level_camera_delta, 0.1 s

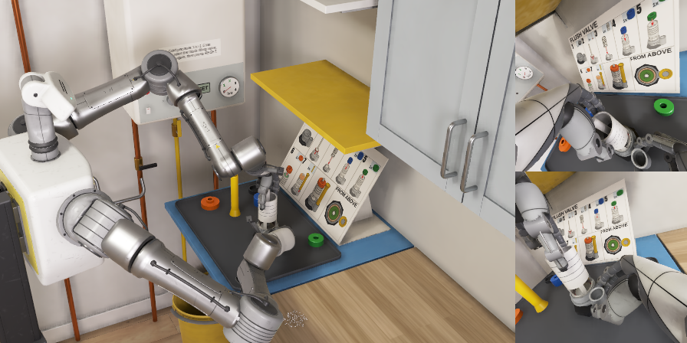R 35 1172 1594, -36 59 73, 90 0 44, 26, tips 15 29 134, 26 70 135, 7 71 135, -11 47 60. L 32 1077 1656, 1 100 -2, -33 -1 -94, 65, tips 12 -10 134, 25 -92 136, 6 -91 135, -11 -44 71. Base. Camera 1224, 0 51 86, 100 0 0

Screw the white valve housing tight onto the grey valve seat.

R500500500500500500485t498516496i499494499m500491496r500499500 L499500500501449501499t500500500i500500500m500500500r500500500 B500500500
